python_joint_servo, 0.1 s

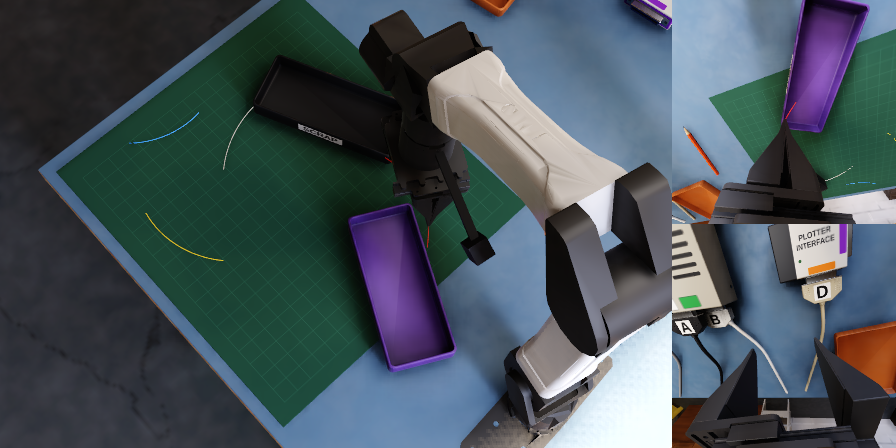R joints 2 27 73 82 93 -1, 397 -296 114, -3 -5 -100, -5 100 -5, 75. L joints 16 1 110 70 90 -18, 283 249 91, -1 1 -100, 56 83 0, 0. Camera 97 587 1032, 25 -26 -93, -72 -69 0
right.servo_j([0.040, 0.463, 1.281, 1.432, 1.624, -0.013])
right.gripper.move(0.075)
left.servo_j([0.287, 0.014, 1.924, 1.218, 1.574, -0.312])
left.gripper.move(0.000)

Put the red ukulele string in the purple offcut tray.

left.servo_j([0.163, -0.137, 2.081, 1.200, 1.574, -0.483])
